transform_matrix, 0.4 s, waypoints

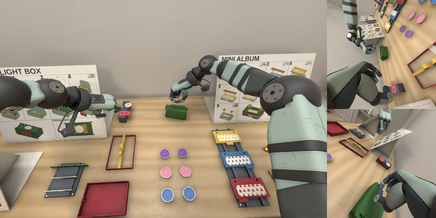R 583 -58 99, -17 5 -98, 20 98 1, 0, tips 14 33 89, 17 42 91, 5 37 57, -8 35 51. L 471 192 150, 33 11 -94, -42 91 -4, 17, tips 14 -19 91, 14 -60 92, 5 -37 63, -9 -34 55. Base. Head 0 46. Camera 135 1 525, 69 0 -72, 0 -100 0
right matrix: -0.966 0.195 -0.171 0.583 0.190 0.981 0.045 -0.058 0.177 0.011 -0.984 0.099; gripper: 0.000; thumb: 0.014 0.033 0.089; index: 0.017 0.042 0.091; middle: 0.005 0.037 0.057; ring: -0.008 0.035 0.051
left matrix: -0.849 -0.415 0.326 0.471 -0.402 0.909 0.112 0.192 -0.343 -0.036 -0.939 0.150; gripper: 0.017; thumb: 0.014 -0.019 0.091; index: 0.014 -0.060 0.092; middle: 0.005 -0.037 0.063; ring: -0.009 -0.034 0.055
base: 0.000 0.000 0.000
head: 0.000 0.801

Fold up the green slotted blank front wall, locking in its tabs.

right matrix: -0.966 0.196 -0.171 0.583 0.191 0.981 0.045 -0.058 0.176 0.011 -0.984 0.099; gripper: 0.036; thumb: 0.012 -0.002 0.105; index: 0.015 0.086 0.101; middle: 0.003 0.056 0.090; ring: -0.009 0.038 0.074
left matrix: -0.849 -0.415 0.327 0.471 -0.401 0.909 0.112 0.192 -0.343 -0.036 -0.938 0.150; thumb: 0.015 -0.019 0.090; index: 0.014 -0.060 0.091; ring: -0.008 -0.034 0.056
